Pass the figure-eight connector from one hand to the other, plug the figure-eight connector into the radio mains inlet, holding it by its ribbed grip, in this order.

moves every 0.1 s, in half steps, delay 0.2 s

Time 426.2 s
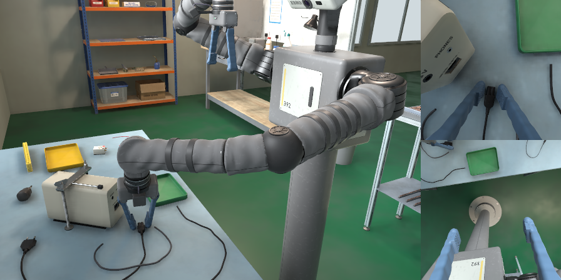C522 R506554521500600500455500589124e473524590 L449652447493596526597500526024e535578414

hold
hold
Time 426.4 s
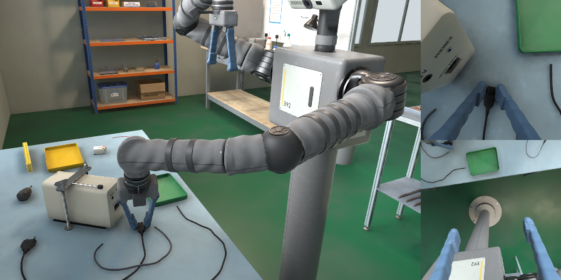C522 R506554521500600500455500589124e473524590 L449652447493596526597500526019e535578414

L500494500503498499500
L500478500504496499500
L500466500510490495500
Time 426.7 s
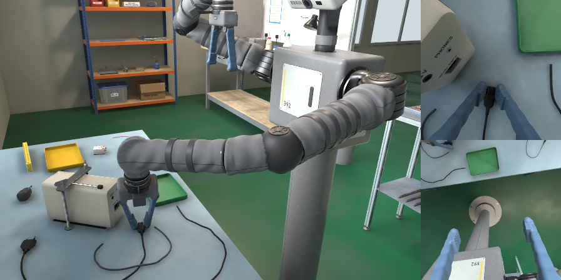C522 R506554521500600500455500589124e473524590 L449652447493596526597500526018e535578414

L500460500521480490500
L500464500529472485500
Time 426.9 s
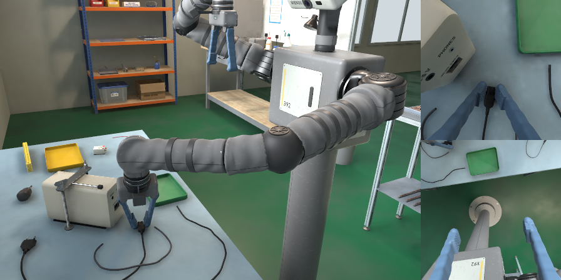C522 R506554521500600500455500589124e473524590 L449651447493596527596499527018e535578414

L501468498533468485500
L499470496534466483500
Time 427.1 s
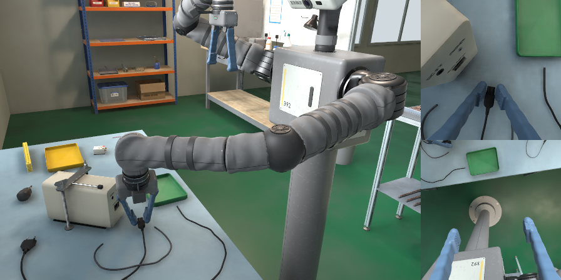C522 R506554521500600500455500589124e473524590 L449647447494594532595495532018e535577413

L500470494534466483500
L499472491536464483500
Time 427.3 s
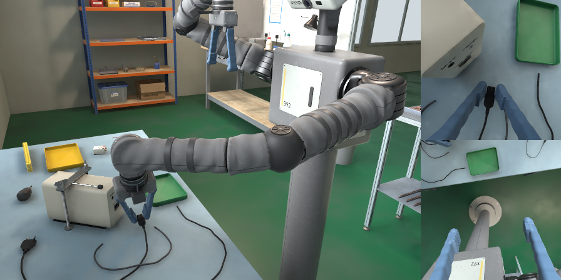C522 R506554521500600500455500589124e473524590 L449645447495591540591488540018e535577413

L500472489536464483500
L500472487536464483500
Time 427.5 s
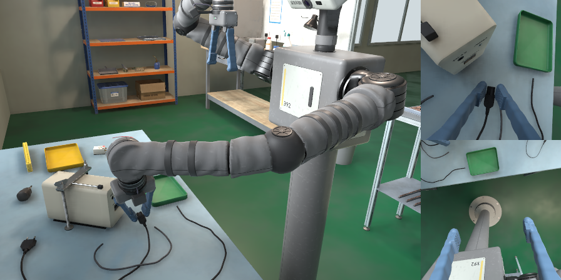C522 R506554521500600500455500589124e473524590 L449642446495587548586479547018e535578413

L499472485536464483500
R493506491496502499485 L499474485536464483500
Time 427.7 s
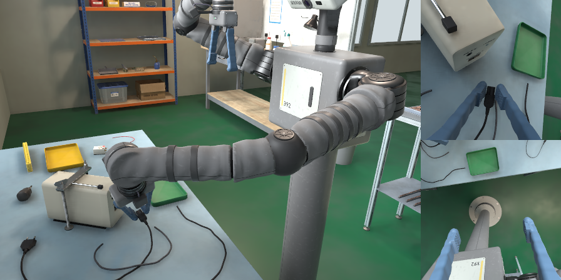C522 R506554521500600500455500589124e473524590 L449640445493582556580471553018e536579412

R480514473489504496500 L500476483536464483500
R463526450479508492471 L497474484536464483500
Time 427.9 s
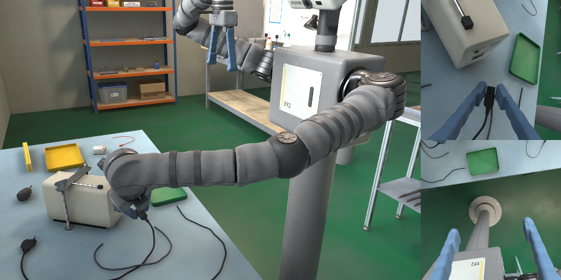C522 R506554521500600500455500589124e473524590 L449638444491577563573462557018e537580411

R446538431470512489500 L498476482536464483500
R437546417464514487460 L497476480536466483500
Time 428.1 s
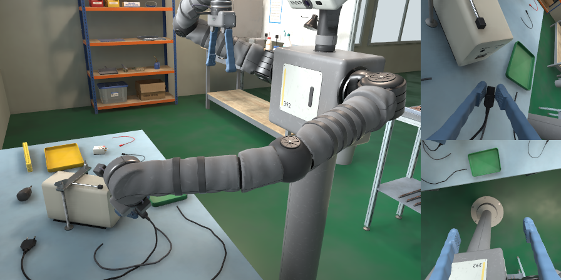C522 R505555519501600497456503590124e473525590 L449636443488571569565453560018e539582410

R429550408459516485469 L499476480536466483500
R424552400456518486479 L497476480536464483500e531536479
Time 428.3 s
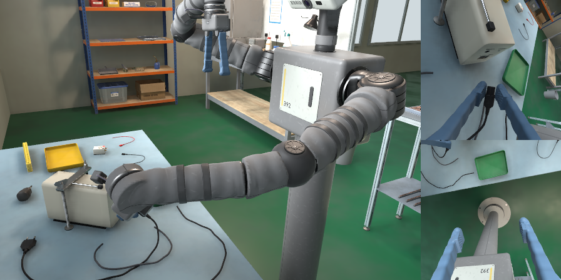C522 R500558513504599489459512591098e470530590 L449634442484565575557444561018e540584408

R421554396454518485500 L497476480536464483500e536540477
R421554396454518485485e484620498 L497478478536464483500e541542477
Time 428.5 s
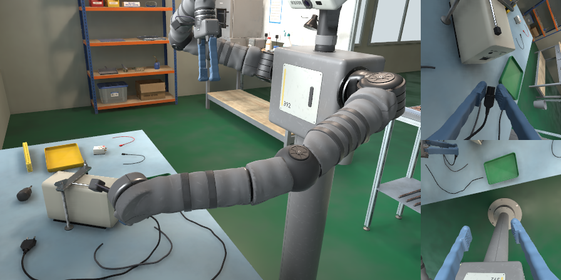C522 R495563506508597478464523590074e468537590 L448632440480558579548436560018e542586407

R421554396454518485500 L497478478536464483500e543542475
R419554396454518485485 L497478478536464483500
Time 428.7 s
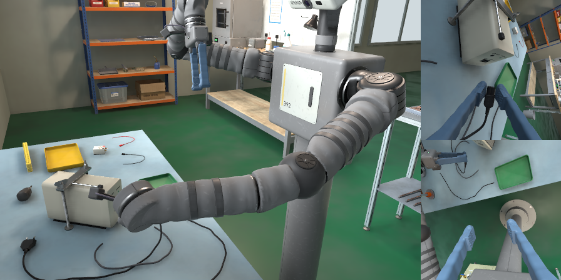C522 R489567498511593466469535588059e466546590 L448630438474551582539428558018e545589405

R419554396454518485500 L497476478536464483500
R418554398452520485500 L498478476536464483500
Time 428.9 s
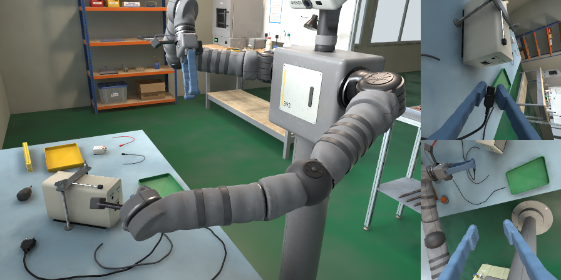C522 R483571490513588455475547585046e465555590 L448629437468545584530421554018e548592403

R420554398452520485500 L498478476536464483500
R420552398452520485500 L498478476536464483500
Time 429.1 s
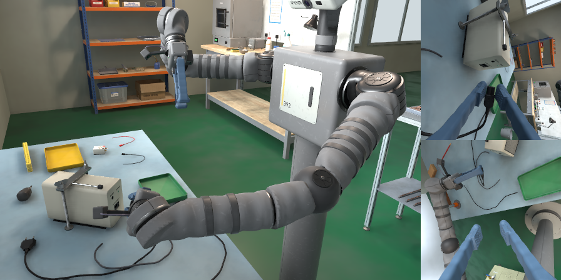C522 R476575481514582444482558579037e464564589 L448627435462538584521415548018e552595401

R418552398454518485500 L496478475536464483500
R418552398454518485500e526620463 L496478475536464483500
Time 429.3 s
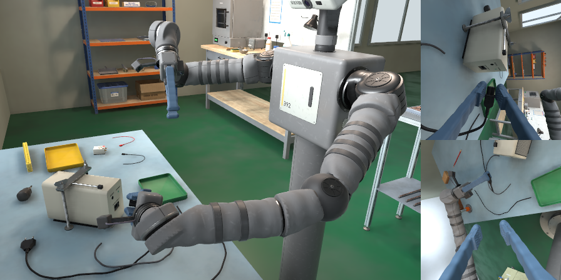C522 R470580473515573433489568572037e465573588 L448625433455532584513410541018e557598399

R418552400454520485500 L496478475536464483500
R418554398452520485500 L496478475536464483500
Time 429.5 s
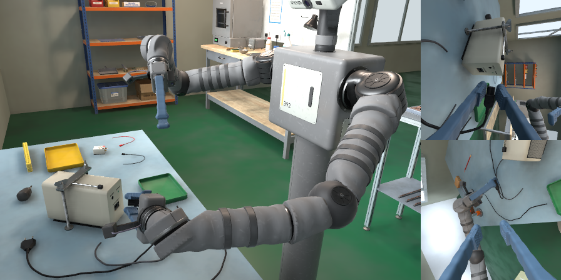C522 R465583467515566427493575566037e466582586 L447624432450528582507407536018e561602398

R423554397452520485500 L499478474536464483500
R434552395454520485500 L499478474536464483500
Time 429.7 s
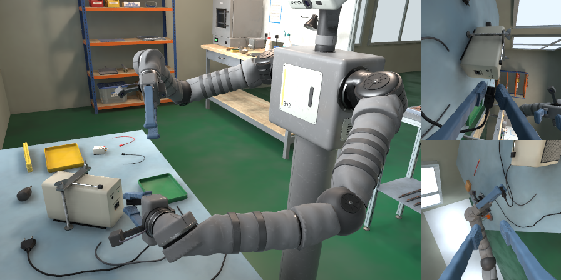C522 R457588457513554417501584554037e468591583 L447622429442521578497403524018e565605397

R449552394456518486500 L499478474536464483500
R470554402460518487500 L497478473538464484500
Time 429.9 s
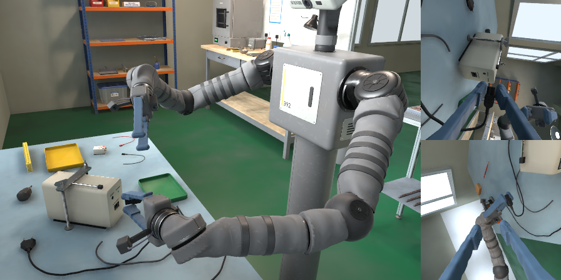C522 R451592449512542410508590543037e471599578 L447620427435517574491401514018e570608396

R489560415464516489500 L497480473536464483500
R504566437471514492500e568588453 L497482478530470488500
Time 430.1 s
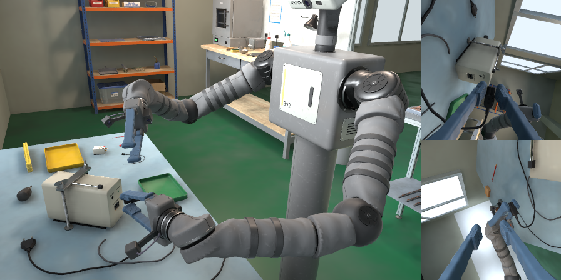C522 R448595443510534406512593535037e475607572 L447619426430514570486401506018e574611396

R514568462 L500488487520482492500
R517568483491506497500
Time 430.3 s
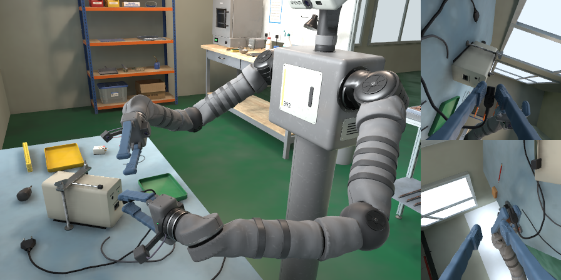C522 R447601434506522403518596523037e479614567 L446617423423510563481402492018e578613395

R517560495
R513548498
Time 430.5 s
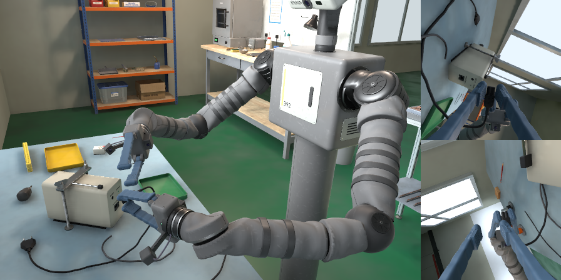C522 R448606431504517402520596518037e484620564 L446616422420508559479403486018e581615395

R508528501 L500500500
hold
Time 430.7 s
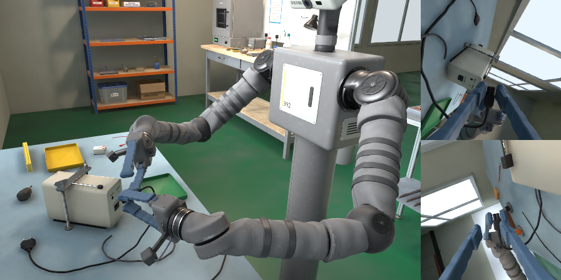C522 R449611431503516401520597516037e487624564 L446616422420508559479403485018e581615395

R502504501
hold
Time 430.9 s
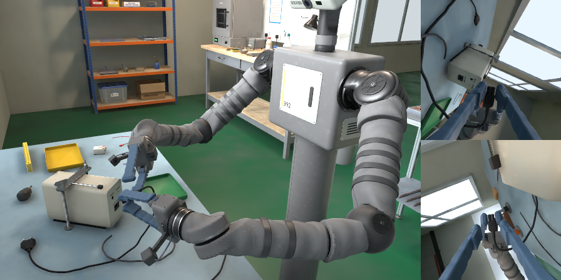C522 R450613431503516401520597516037e489625564 L446616422420508559479403485018e581615395

hold
R508502490499500502500
R516502480
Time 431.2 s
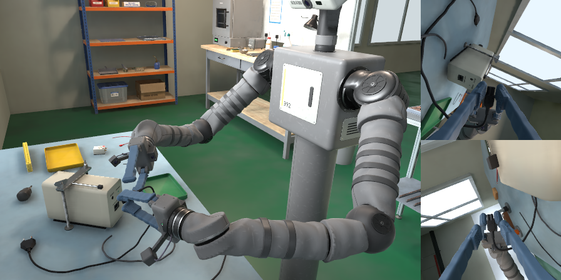C522 R450613431503516401520597516037e489625565 L446616422420508559479403485018e581615395

R521502472
R519500471499500502500
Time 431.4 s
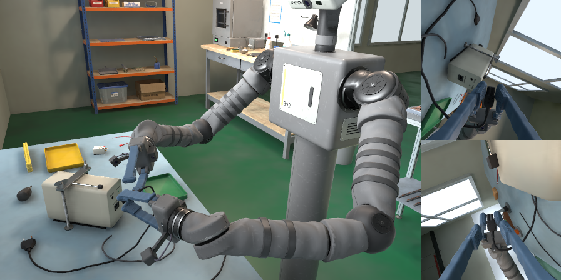C522 R450614430503516401520597516037e489625564 L446616422420508559479403485018e581615395

R516500474
R515500478
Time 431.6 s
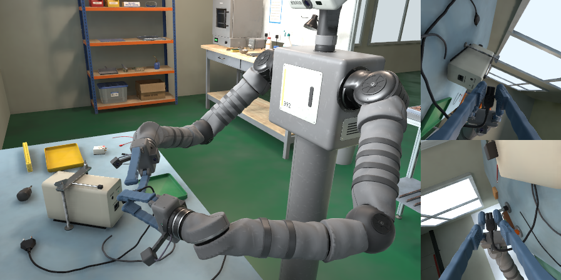C522 R452614428503516401520597516037e489626563 L446616422420508559479403485018e581615395

R510502484
hold
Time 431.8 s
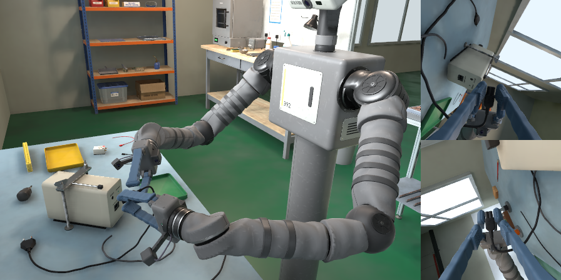C522 R453614426503515401519597516037e490626561 L446616422420508559479403485018e581615395

hold
R501500498500500500464
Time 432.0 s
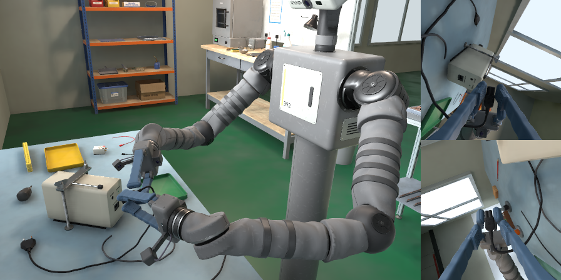C522 R454614425503515401519597516037e490626560 L446616422420508559479403485018e581615395

hold
hold
hold
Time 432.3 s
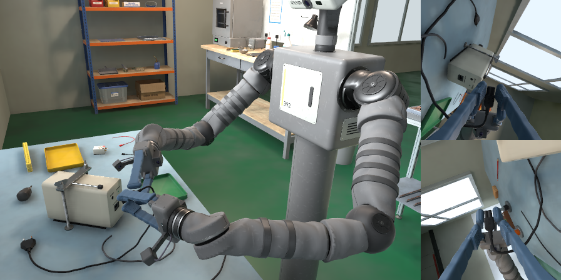C522 R454614424503515401519597516037e490626560 L446616422420508559479403485018e581615395

hold
hold
